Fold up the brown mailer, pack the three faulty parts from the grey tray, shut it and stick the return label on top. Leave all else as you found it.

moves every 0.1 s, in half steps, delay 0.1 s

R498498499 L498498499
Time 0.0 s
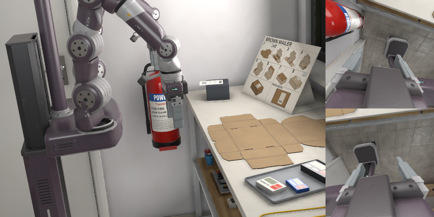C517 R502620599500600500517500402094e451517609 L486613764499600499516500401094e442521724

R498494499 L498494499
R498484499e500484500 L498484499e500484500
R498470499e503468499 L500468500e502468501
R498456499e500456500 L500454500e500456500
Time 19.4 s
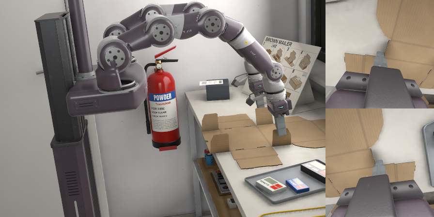C517 R593655639512599501505501400000e535550629 L589654704512599500505499400000e530550707

R495520547511500501500 L499520453489500499500
R497532538511500501500 L499532462489500499500
R498538530511500501500 L500538469489500499500
R497542519512500499500 L501542480489500499500
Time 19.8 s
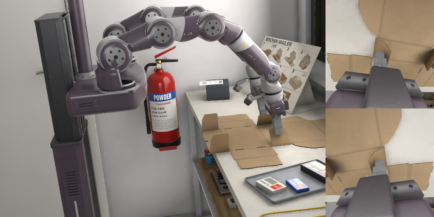C517 R592658649512599508505508400000e535554633 L589658694513599493505492400000e531554703

R497540510510500498500 L500540491489500499500
R496526503 L499524497
R497508501503500499500 L498508499
R497504501500500500510 L497498501
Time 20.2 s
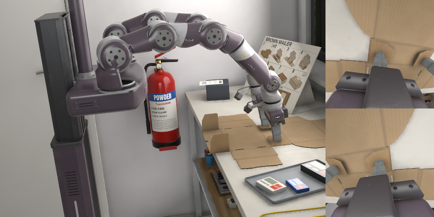C517 R592665652512598514505514401000e536559633 L590665691513598486505486401000e531561704

R500500500500500500505 L497498501502500501500
hold
hold
hold
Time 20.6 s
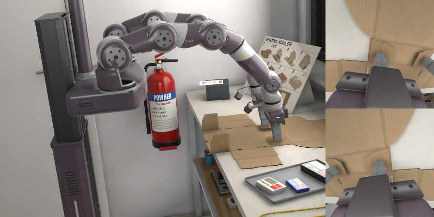C517 R592665652512598514505514401000e536560633 L590665691512598487505486401000e531561704

R498466486 L496466512
R499438466498500499500 L495436529503500499500
R500436442485500499500 L493436555514500498500
R497452429473500500500 L490458575527500500500
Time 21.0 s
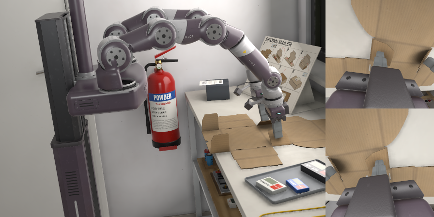C517 R592659649512598514505513401000e535554631 L590659693513598488505487401000e531555705

R494432453479500503500 L486478578522500504500
R484410492490502506500 L481490571
R457428537496500507500 L474496565502500505500
R427466567496500507500 L469500563500500504500
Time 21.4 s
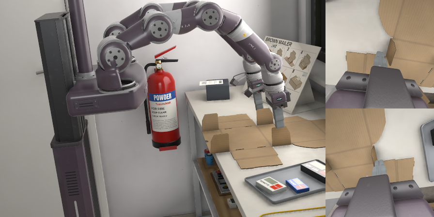C517 R591645640511599502505501400000e533542630 L587654708511599500505500400000e530548710

R411494581498500508500 L466504559500500504500
R414512580501500507500 L461506557502500505500
R428544569501500507500 L459508551502500505500
R441576556500500509500 L456514548502500505500
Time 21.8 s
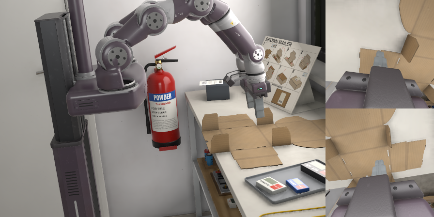C517 R575642655506600500505500400000e527533639 L580655721508600500505499400000e528546717

R458598544500500509500 L456516545500500504500
R471602532 L456516545500500504500
R480572517501500503500 L453516546500500504500
R491538505 L451514545502500505500
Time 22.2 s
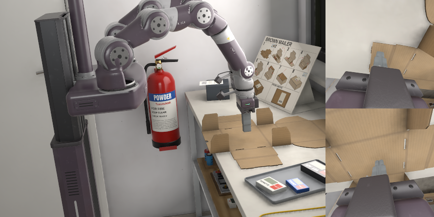C517 R566661665501600499505499400000e528547648 L572658731505600500505499400000e527545724

R497516501 L450514542502500505500
R498512499 L455514538500500504500
L472510524
R499504497 L489502508501500503500
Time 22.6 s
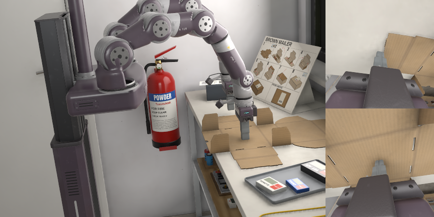C517 R565667666500600500505500400000e529552649 L562662740501600500505500400000e525545731

hold
hold
hold
hold
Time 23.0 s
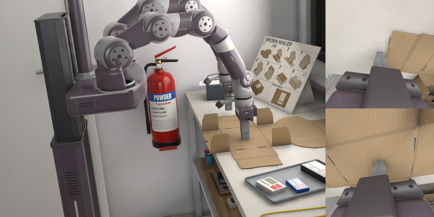C517 R565667666500600500505500400000e529552649 L561662741500600500505500400000e525545732

hold
L499496497
hold
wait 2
R499512497 L499516497
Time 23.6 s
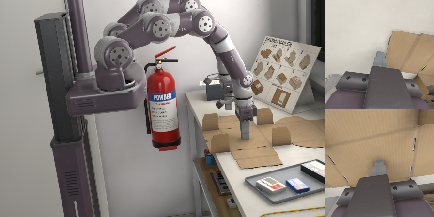C517 R565667666500600500505500400000e529552649 L561662741500600500505500400000e525545731

R499520497 L498530495
L499528493
L503518495
L504508491
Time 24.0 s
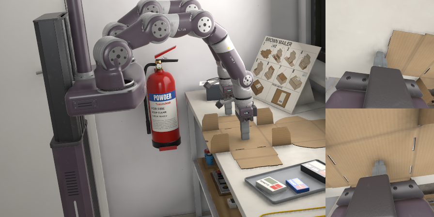C517 R565667666500600500505500400000e529552649 L560667740500600500505500400000e526549731

L502502483
L502500479
L502500479
hold
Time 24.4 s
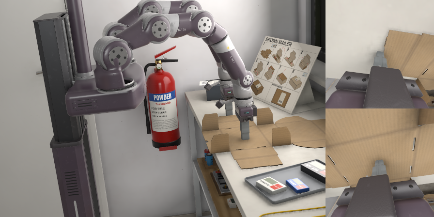C517 R565667666500600500505500400000e529552649 L560667738500600500505500400000e526550730

hold
R499522497
R497524496 L501496489
L501490489
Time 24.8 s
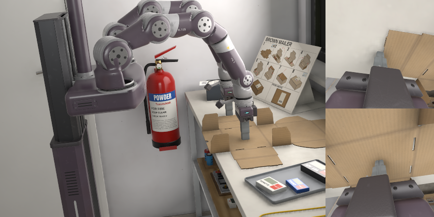C517 R565667666500600499505499400000e529552648 L560667738500600501505501400000e526550729

L501484489
L502476487
L502470483
L502464479
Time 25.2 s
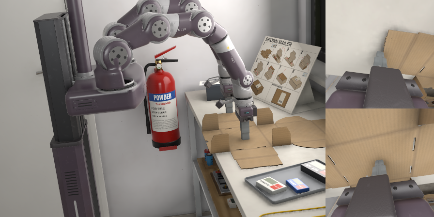C517 R565667666500600500505500400000e529552648 L560664737500600501505501400000e526547728

L502462474
L503464468
L502470463496500500500
L502476456486500497500
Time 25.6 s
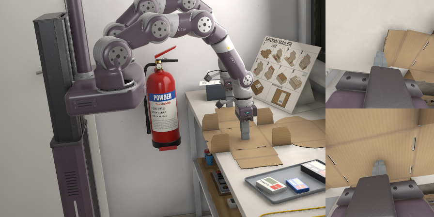C517 R565667666500600500505500400000e529553648 L561655733501600501505501400000e524540726

L502484450476500495500
L501500443462500490500
L503512444457498488500
L505534462470498489500
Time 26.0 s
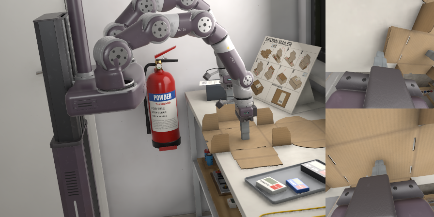C517 R565667666500600500505500400000e529552648 L561653723506598482505481402000e523537725

L505552485
L502554496
L502546501
L500534500
